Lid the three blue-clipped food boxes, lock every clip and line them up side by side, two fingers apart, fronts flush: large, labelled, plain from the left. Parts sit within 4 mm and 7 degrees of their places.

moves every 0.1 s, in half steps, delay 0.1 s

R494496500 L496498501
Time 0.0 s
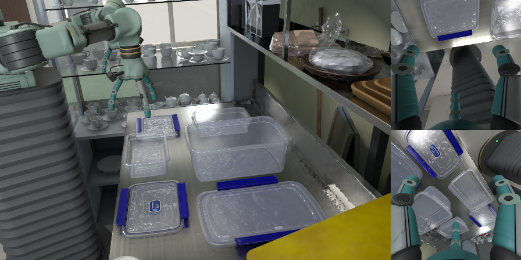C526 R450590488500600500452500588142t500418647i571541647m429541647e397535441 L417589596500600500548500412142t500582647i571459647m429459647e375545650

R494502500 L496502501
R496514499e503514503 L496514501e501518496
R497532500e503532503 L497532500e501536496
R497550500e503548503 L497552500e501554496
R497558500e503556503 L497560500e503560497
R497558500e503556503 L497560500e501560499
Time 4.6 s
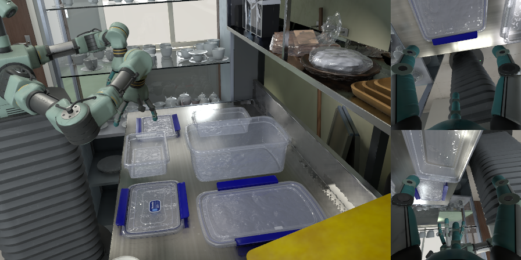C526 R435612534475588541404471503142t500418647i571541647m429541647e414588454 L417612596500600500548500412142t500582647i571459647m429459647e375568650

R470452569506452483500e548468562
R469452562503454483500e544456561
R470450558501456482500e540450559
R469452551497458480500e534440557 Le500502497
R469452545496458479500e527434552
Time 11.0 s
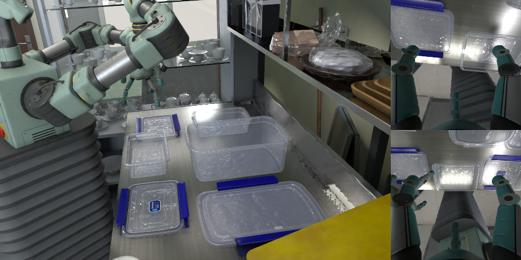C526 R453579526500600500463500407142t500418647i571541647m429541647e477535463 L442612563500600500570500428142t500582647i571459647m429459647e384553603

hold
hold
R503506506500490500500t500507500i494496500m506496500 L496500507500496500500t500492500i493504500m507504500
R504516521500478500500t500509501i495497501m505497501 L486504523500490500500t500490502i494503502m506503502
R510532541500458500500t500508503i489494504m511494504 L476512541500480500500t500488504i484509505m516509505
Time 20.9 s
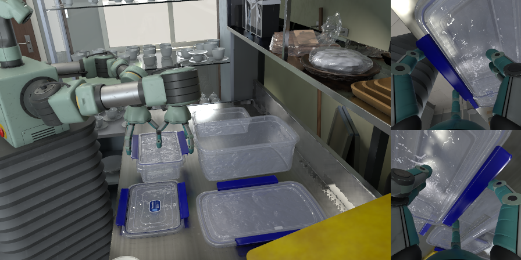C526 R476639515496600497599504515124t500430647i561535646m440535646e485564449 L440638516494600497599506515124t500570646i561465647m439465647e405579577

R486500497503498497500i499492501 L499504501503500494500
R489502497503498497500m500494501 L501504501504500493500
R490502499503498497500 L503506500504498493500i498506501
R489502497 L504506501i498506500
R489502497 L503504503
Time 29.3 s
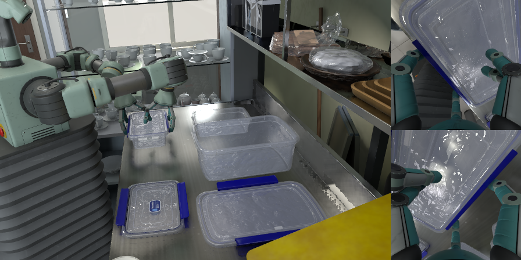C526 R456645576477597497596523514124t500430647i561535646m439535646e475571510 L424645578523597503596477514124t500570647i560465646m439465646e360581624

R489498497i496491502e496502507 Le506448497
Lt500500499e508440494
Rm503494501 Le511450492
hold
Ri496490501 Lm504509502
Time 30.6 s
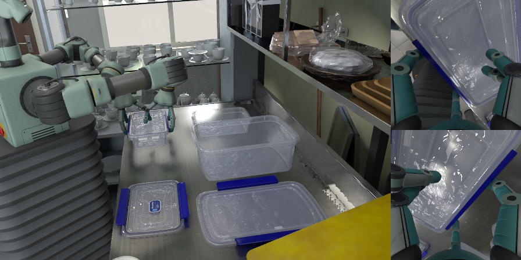C526 R456645576477597497596523514124t500430647i561534647m439534646e475571510 L424645578523597503596477514124t500570646i561466646m439466647e362570623

R506498500m503495501 L489496497
R507496499i496493501 L489496497i498503501
R506490500i496496501m502499501 L489490497i499501500m503504501
R504480499i497497500m499504500 L493478499i500498499m502502501
R501462499i499499500m498505500 L494460497i501496499m501500501e496474499
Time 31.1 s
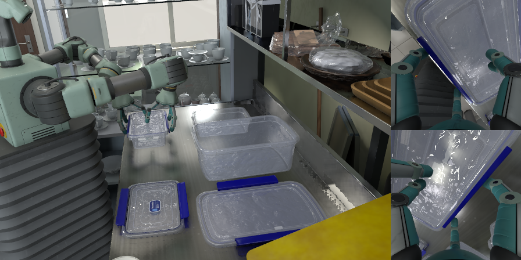C526 R458644577477597496596524515117t500430647i558528648m442530647e475571510 L422644578524597503596476514118t500570646i559469648m442471647e360570624

R499438499i501503499 L497438497m499496500e490454499
R497412497500500500500i503506499m498502499 L497416497m498494499
R499392496i503507499m499501499 L497394497
R501382493500506500500 L496382499500506500500m498496499
R507388484499520499500 L489388500500518503500
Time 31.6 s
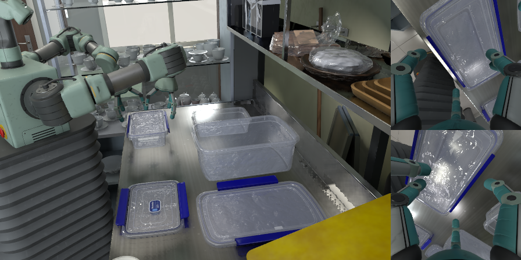C526 R458627577477597496596524515122t500430647i560533647m440534647e474562509 L422627578524597503596476514122t500570646i560466647m441466647e358559623

R511410472499536496500 L479410501500536503500
R516440456499556496500 L470440504500556506500
R513468442499572493500 L473466510501574507500
R500486429499584493500 L486486517503584508500
R479494422496588493500 L510494524504590507500
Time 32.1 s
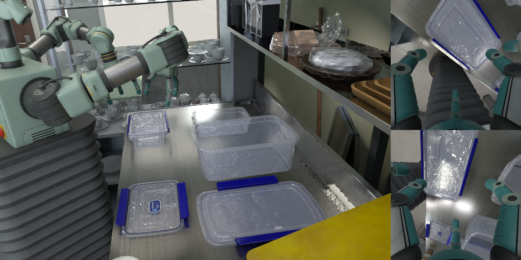C526 R461612569480598504595520477123t500430647i560535646m440535646e477551498 L417612579520598495595479477123t500570646i560466647m440465647e349548624

R451496416494592494500 L534498531506592508500
R431498414493592493500 L554498537507592507500
R420498411493592493500 L564500541508592506500
R415498415493592496500 L568498537507592504500
R414498422492594497500 L569498530507594504500
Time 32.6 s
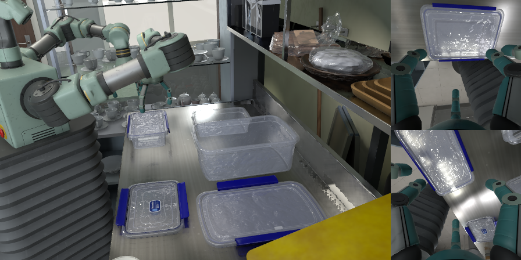C526 R447612548493599511551513415123t500430647i560535646m440535646e481549478 L428612588507599489551487415123t500570646i560466647m440465647e358547619

R410498435492594497500 L571498514508594503500
R407498452490592499500 L574498494508592500500
R404498469490592501500 L575498476510592499500
R402498481490592501500 L578498462510592496500
R404498489492592503500 L576498452510592496500
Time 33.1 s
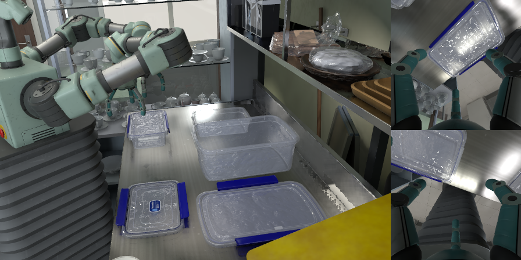C526 R426612537500600507481507402123t500430647i560535646m440535646e478546488 L446612587499600494481493402123t500570646i560466647m440465647e378546606

R408498493492590503500 L572498445508590494500
R422498498492582503500 L555498439507582496500
R450500510492568503500 L527500434507566496500
R483506523494548503500 L497504429506548497500
R511518528497528503500 L473514433503528497500
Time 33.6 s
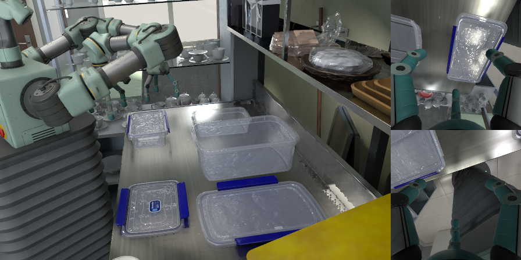C526 R412612538501600500430501429123t500430647i560535646m440535646e472547504 L456612573499600500429500429123t500570646i560466647m440465647e389546593

R524526527 L463524446
R521528518500504500500 L469528466
R513522510 L480524483
R503514503 L490514493
hold
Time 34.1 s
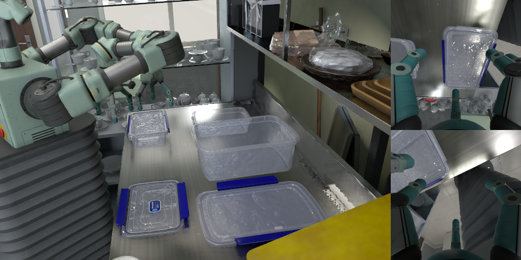C526 R416618542500600499426500433123t500430647i560535646m440535646e474552504 L451618565500600500426500433123t500570646i560466647m440465647e388547595

hold
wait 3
R497498503 L496498501
hold
hold
hold
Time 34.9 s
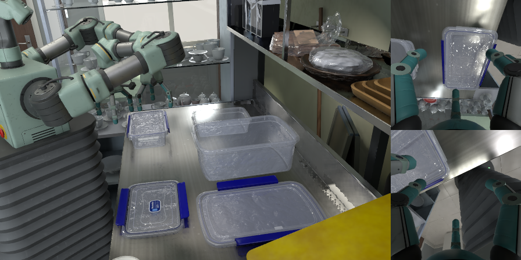C526 R416618543500600500426500433123t500430647i560535646m440535646e474552504 L451618565500600500426500433123t500570646i560466647m440465647e388547595

hold
B499498495
B498494484
L497496497 B496488471
R500496494 B495483458
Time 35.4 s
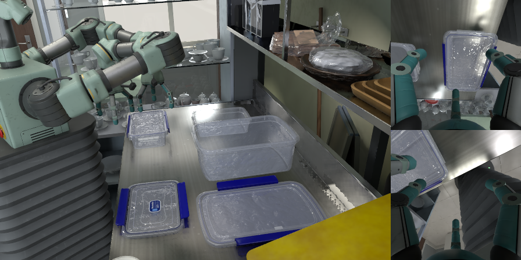C526 R419618538500600499423500436123t500430647i560535646m440535646e475552497 L454618560500600500423500436123t500570646i560466647m440465647e393547591

B493478447
B491474438
B490472431
B490470426
B489469423
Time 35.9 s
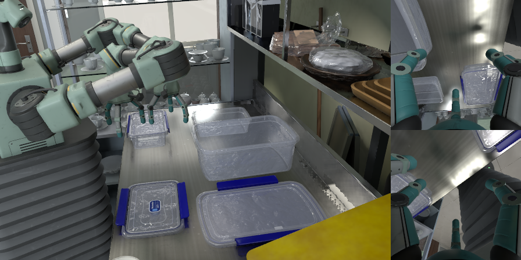C526 R431618511500600500412500453123t500430647i560535646m440535646e477551465 L471618524500600500412500453123t500570646i560466647m440465647e414547572

B489469423
B489470426
B490472431
B491475439
B493479448
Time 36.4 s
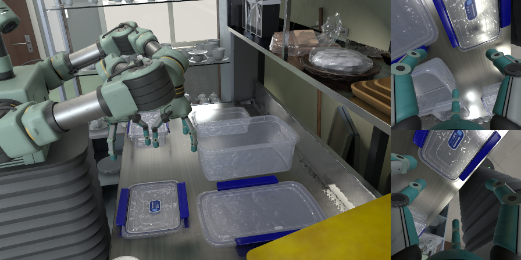C526 R438618473500600500402500479123t500430647i560535646m440535646e470552416 L480618475500600500402500479123t500570646i560466647m440465647e438547536

B495484459
B496489472
B498494486
hold
hold
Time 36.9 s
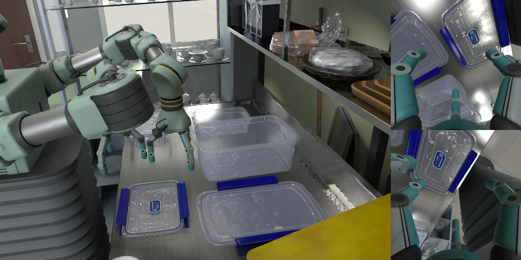C526 R438618457500600500401500489123t500430647i560535646m440535646e462552393 L479618455500600500401500490123t500570646i560466647m440465647e446547517

hold
hold
hold
R496514499 L496512499
R496534501 L496532501
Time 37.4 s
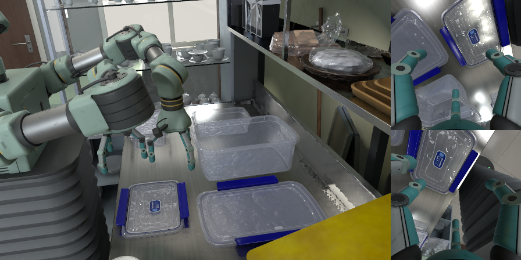C526 R438618458500600500401500489123t500430647i560535646m440535646e462552393 L479618455500600500401500490123t500570646i560466647m440465647e446547517

R496562501 L497564503
R497584500 L497586503
R496598499 L496600499
R494604497 L494602497
R493598499 L494598497
